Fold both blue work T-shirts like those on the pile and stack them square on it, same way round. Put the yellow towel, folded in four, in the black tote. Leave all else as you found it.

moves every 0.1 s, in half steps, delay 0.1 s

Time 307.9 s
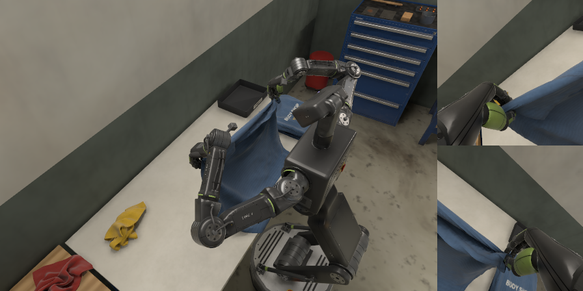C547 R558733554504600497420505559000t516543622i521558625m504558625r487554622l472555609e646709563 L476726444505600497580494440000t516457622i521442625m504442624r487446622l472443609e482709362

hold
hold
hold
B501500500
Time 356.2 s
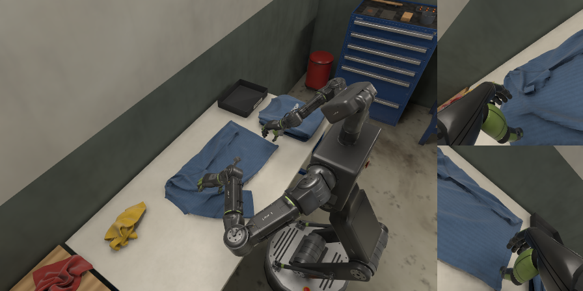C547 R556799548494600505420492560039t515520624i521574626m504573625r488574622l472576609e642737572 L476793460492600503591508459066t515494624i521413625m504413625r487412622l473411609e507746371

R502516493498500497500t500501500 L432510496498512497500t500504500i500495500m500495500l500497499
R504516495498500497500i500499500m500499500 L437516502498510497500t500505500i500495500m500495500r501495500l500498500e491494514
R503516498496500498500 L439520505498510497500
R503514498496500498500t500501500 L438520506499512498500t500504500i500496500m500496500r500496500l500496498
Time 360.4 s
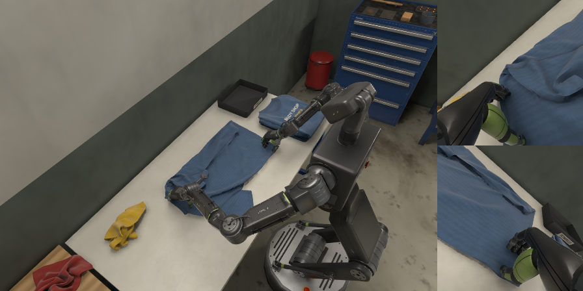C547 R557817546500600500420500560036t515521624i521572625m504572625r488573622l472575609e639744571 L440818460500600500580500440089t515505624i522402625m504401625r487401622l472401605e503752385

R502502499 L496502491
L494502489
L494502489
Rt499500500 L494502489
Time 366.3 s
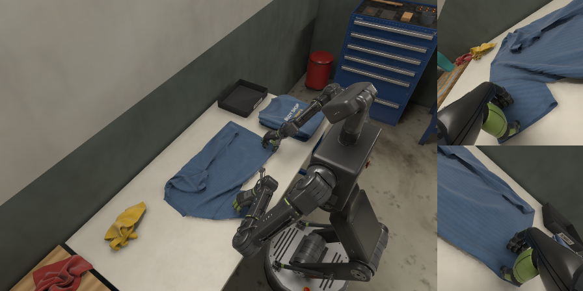C547 R557818546500600500420500560036t515521624i521572625m504572625r488573622l472575609e638745571 L517818450500600500600500500037t515479624i521428625m504427625r488426622l472424609e514767379

Rt501515497i500493499m500496499 Lt500501501m500500501
Rt501511498m500496499r500497500l500497500
Rt500504500m500497500r500497500l500497500
Rt500498501i500499501r500497500l500497500 Li501499501
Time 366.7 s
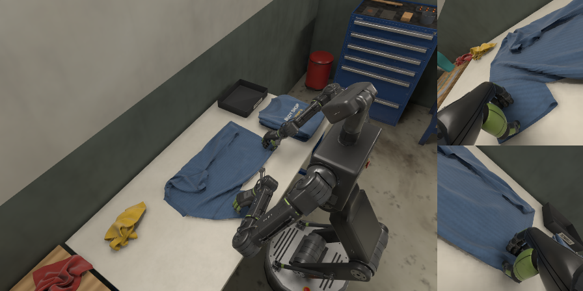C547 R557818546500600500420500560020t516533622i521567624m504569624r488567622l472569609e638745571 L517818450500600500600500500037t515479625i521427625m504427625r488426622l472424609e514767379

Rt499496501r500497500l500497500 Lm501500500
Rm500499501r500497500l500497500 Li500499501
Rm500498500
Rt500498501r500498500 Li500498500
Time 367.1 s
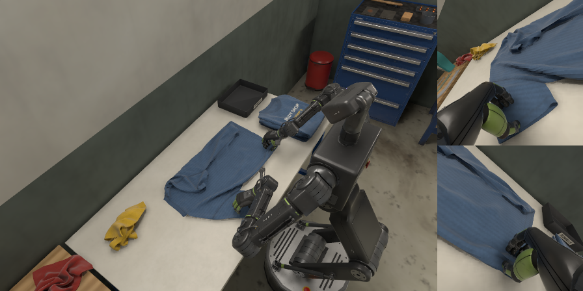C547 R557818546500600500420500560021t515530623i521566625m504567625r488563622l472565609e638745571 L517818450500600500600500500037t515479625i521427626m505427625r488426622l472424609e514767379

Rt500498501m500499500 Lt500498500i500502500r500505500l500505500
R502502499t500497501i500501500m500501500r500501500l500501500 L500504497m499502500r500503500l500502500
Rr500504500l500504500 L499502498t500495500i500504500m499505500r500504500l500504500
R500502500t500497500r500506500l500506500 Lt501492499i500504499m500502500r500505500l500505500
R498502501t500499500r500501500l501500500 L499504498t501486497i500508498m500503499r500506500l500506500
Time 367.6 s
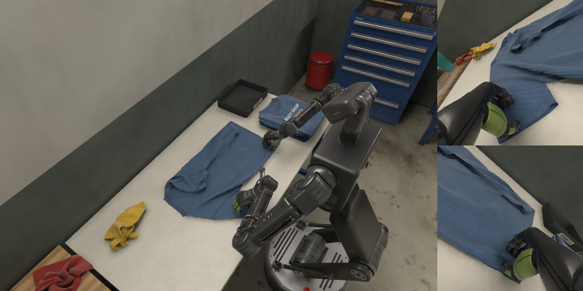C547 R557818546500600500420500560022t515529624i521566625m504566625r488563622l472565609e638745571 L516817450500600500600500500034t515478625i521429626m504429625r488429622l472428609e514767379

R498502501t500506499i500498500m500499500r500497500l501497500 L499502498t502482496i500510498m500504499r500506500l500505500
R498500501t501512497i500495499m500498499 L497502500t501486496
R497500502t501515496i500494498m500497499 L497502500m500504500r500503500l500502500
Rl500499500 L499500498t500496499i500504499m500503500r500503500l500503500
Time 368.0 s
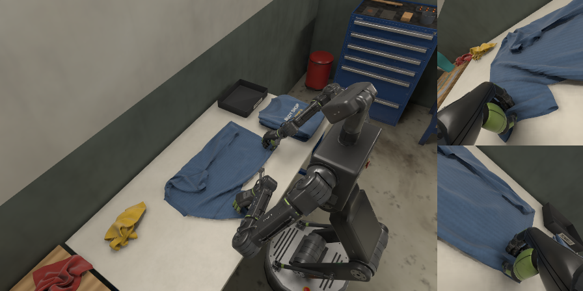C547 R557818546500600500420500560017t515533623i521564625m504565624r488563622l473565609e638744571 L516818450500600500600500500010t516461621i521438624m504434624r488436622l472434609e514767379

R498500501i500496499m500498500r500499500l500499500 L499502498m500503500l500503500
R500500503 L499502498t500497500i500504500r500502500l500503500
R500500503t500502500m500499500l500499500 L499500498t500497500m500502500r500502500l500502500
R498500501t500503500i500498500m500499500r500499500l500498500 L499502498t500496499i500504499m500502500r500502500l500502500
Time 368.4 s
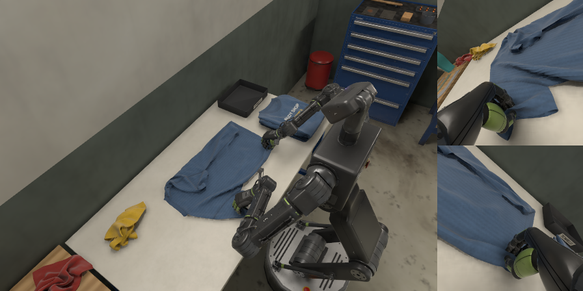C547 R556818547500600500420500560004t516542620i521560623m504563624r488562622l473564609e638745571 L515818450500600500600500500004t516459621i521441624m504437624r488439622l472437609e514766378

R498502501r500498500 L497502500t500495499i499504499m500503500r500503500l500503500
R498502501t500503499i500497500m500498500l500498500 L497502500t500494498i499504499
R498502501t500504499r500498500l500498500 L496502498
R498502501 Lt501494498i500505499m500502500r500502500l501502500
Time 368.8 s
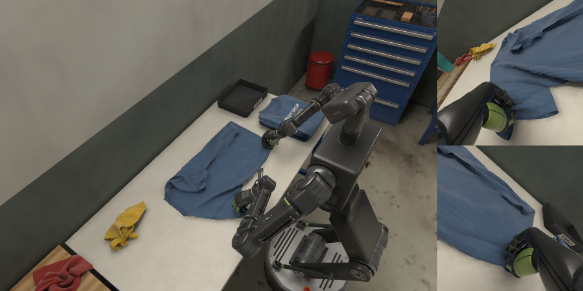C547 R555818547500600500420500560002t516543621i521559623m504561623r488560622l473562609e637745571 L514818450500600500600500500003t516458622i521442624m504440624r488442622l472440609e514766378

R498502501i499497499m500498500r500498500 L499504498t501493498
Rt500506498l500499500 L499504498m500502500
Rm500498500l500499500 Li500505499r500501500l500501500
R500502500i500496499m500498500 L499502498t501492497i500506498r500501500
Rl500499500 Lm500502499l500501500
Rr500499500 Lr500501500l500501500
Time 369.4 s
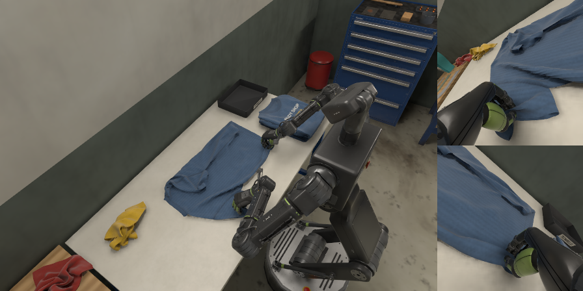C547 R555818548500600500420500560001t516542621i521558624m504560624r488558622l473559609e637745571 L514818450500600500600500500001t516459622i521443624m504442624r488445622l473443609e514766378

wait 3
R500494500 L497494500499502498500
R498488501499500498500 L496484501499506498500
R497486502498500497500t501507498m500498499 L494476502500508497500
R498484501498500497500i500495499l500499500 L496474501500508497500
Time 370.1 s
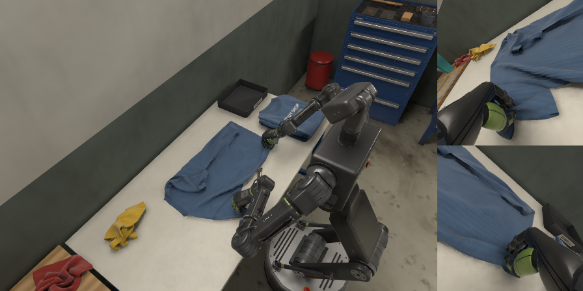C547 R555817548501600500420501560001t516543621i521558624m504560624r488557622l473559609e637744571 L513817450501600499600499498001t516458622i521443625m504442624r488445622l473443609e513765377

R498482501498500497500r500499500 L496474501500508497500
R498482501m500497499 L496474501500508497500
R498484501499500498500t500507497i500494498l500499500 L496474501499508496500
R498484501498500497500r500499500 L497476502499508496500
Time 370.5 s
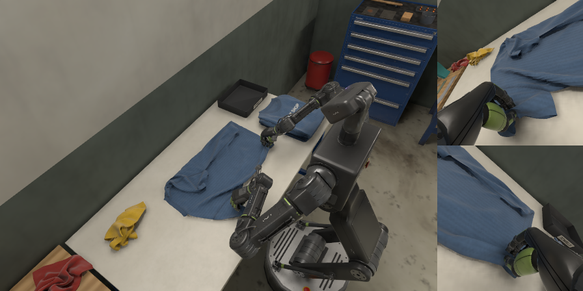C547 R554814548503600498420504560001t516543622i521559625m504559624r488556622l472558609e637742571 L512811451503600499600497492001t516458622i521443625m504442624r488445622l473443609e512761376

Rt500508497 L498484501
hold
hold
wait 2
L499500498
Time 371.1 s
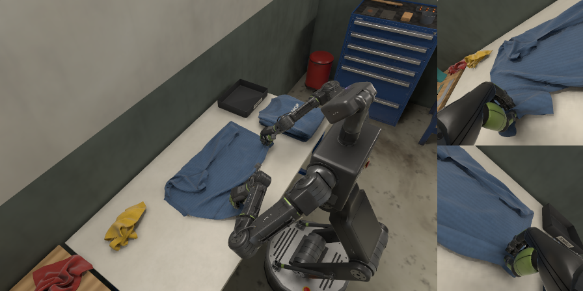C547 R554812549504600497420505560001t516543622i521558625m504559624r488555622l472557609e636741572 L511808451505600499599495488001t516458622i521443625m504442624r488445622l473443609e511759375

hold
hold
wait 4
R498494501499500498500 L492486506502506499500
R494490505498500497500 L481472511500510497500
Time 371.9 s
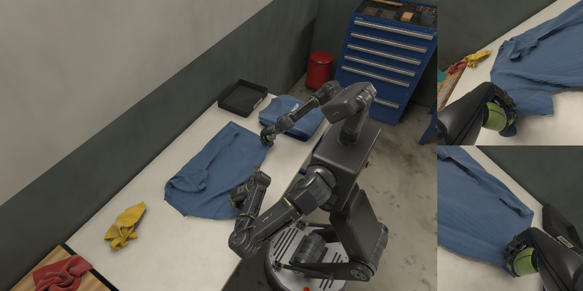C547 R554812549504600497420505560001t516543622i521558625m504559624r488555622l472557609e636741572 L511809451505600499599495488001t516458622i521443625m504442624r488445622l473443609e511759375

R493490508496500495500 L478466514500512497500
R493492508495502494500 L478468514500512497500
R492490506496500495500 L478468514500512497500
R494490505496500495500 L478466514499512498500
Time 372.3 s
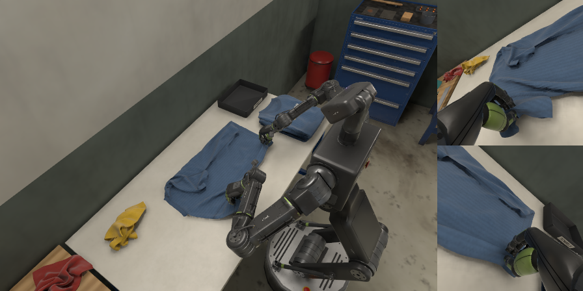C547 R552811550508599494421510560001t516543622i521558625m504559624r488555622l472557609e634740572 L507803454507600499598493480001t516458622i521443625m504442624r488445622l473443609e509755375

R494490505496500495500 L478466514499512498500
R493490508496500495500 L479468515500510497500e488478504
R493490508496500495500 L479466515500510497500
R495490506496500495500 L476468515500512497500
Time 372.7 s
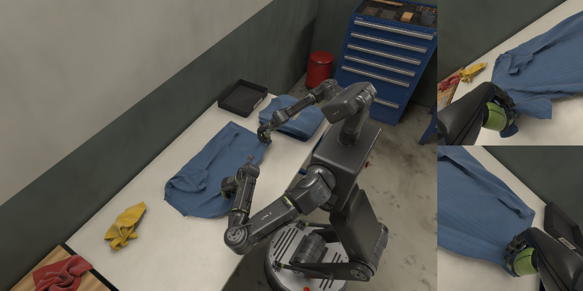C547 R550809551512599491421515560001t516543622i521558625m504559624r488555622l472557609e632738572 L502796457509600497596491472001t516458622i521442625m504442624r488445622l473443609e507751376

R493492508495500494500 L476472518499514496500
R490494507494500492500 L473474520498514494500
R489496508494500492500 L471476521498514494500
R490496510494500492500 L471478521498514494500
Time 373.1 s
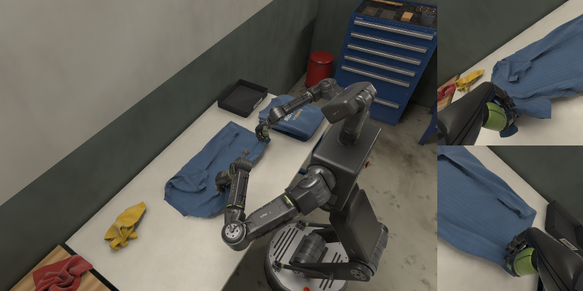C547 R549808553517598488422521559001t516543622i521558625m504559624r488555622l472557609e630737572 L496790461512599495592487463001t517458622i521442625m504442624r488445622l473443609e505748378

R492496509493500490500 L471478521498514494500
R492496509493500490500e476490498 L471476521496514495500
R492494509494500492500 L471476521496516495500
R490494507494500492500 L471478521498516494500
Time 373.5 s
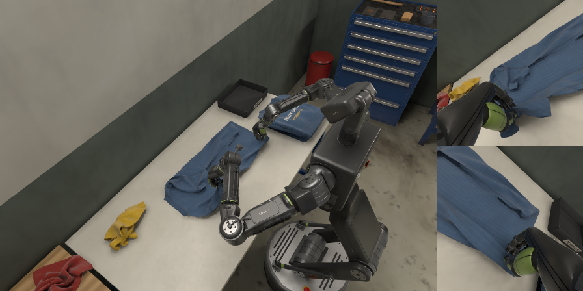C547 R546807555523596483424529558001t516543622i521558625m504559624r488555622l472557609e626736572 L489786466516598492587482454001t517458622i521443625m504442624r488445622l473443609e502746382

R490496507494500492500 L471478521497514492500
R489496508494500492500 L471478521495514494500
R492498509494500492500 L472492523496514495500
R492500509493500490500 L472508523498512497500
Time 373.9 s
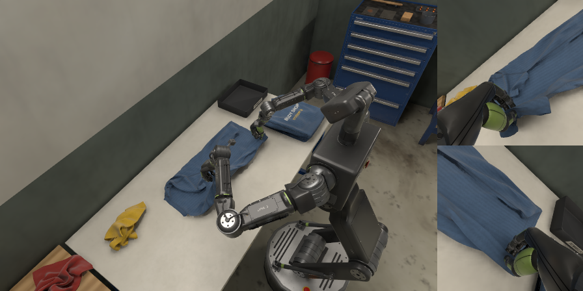C547 R544807556529593478426537556001t516543622i521558625m504559624r488555622l472557609e622735571 L483782470520597487580476445001t517458622i521443625m504442624r488445622l473443609e500744388

R492502509493500490500 L472516523496512495500
R490502507494500492500 L471518524496514495500
R492504506494500492500 L469518523496514498500
R493504508494500492500 L471516524496512498500
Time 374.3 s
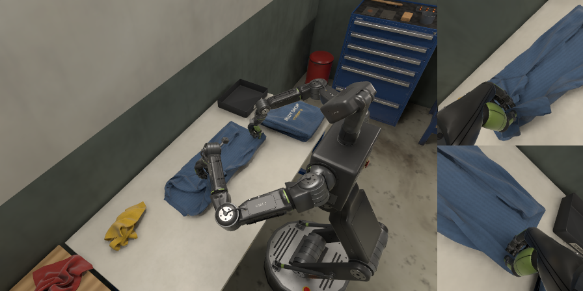C547 R542807558536590473429544554001t516543622i521558625m504559624r488555622l472557609e617735569 L476785476522596482573471438001t517458622i521443625m504442624r488445622l473443609e499745395

R493502508494500492500 L471516524498512497500
R492502509494500492500 L472516523496512495500
R490502507494500492500 L472516523495512496500
R492502506494500492500 L471516524496512498500
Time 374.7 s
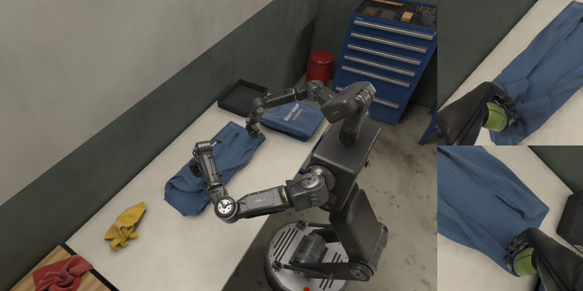C547 R540808560541586469432552552001t516543622i521558625m504559624r488555622l472557609e612736568 L469789481524594477566467432001t517458622i521443625m504442624r488445622l473443609e498746403

R494504505494500492500 L474520522498510497500
R495504504495500494500 L479524518498508497500
R497504502496500495500 L480526517496506498500
R497504502496500495500 L479526518497506500500
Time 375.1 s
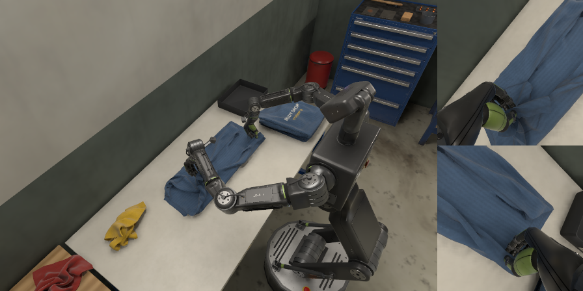C547 R538809561546582465435558549001t516543622i521558625m504559624r488555622l472557609e607738565 L463794485525593472559463428001t517458622i521443625m504442624r488445622l473443609e499746413

R496504505495500494500 L479526518497506500500
R495504504495500494500 L480528520496504498500
R495504504496500495500 L480526520496504498500
R495504504496500495500 L479526518496506498500
